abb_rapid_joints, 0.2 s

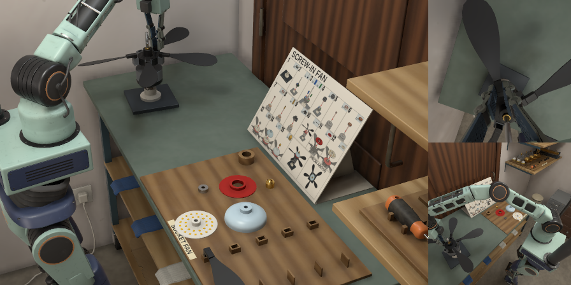R joints -27 59 33 55 -31 71 25, 535 440 200, 5 2 -100, 50 -87 0, 15. Torso joints 434. Base. Camera -299 -1432 1122, 41 73 -54, 87 -49 -1
MoveAbsJ [-27.0,58.7,33.0,54.7,-30.6,70.9,25.3], vmax, fine, tool0;
g_MoveTo 15.1;
Set_torso [433.5];
Set_base [0.0,0.0,0.0];

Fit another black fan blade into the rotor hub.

g_MoveTo 31.3;
Set_base [-0.1,0.2,0.0];
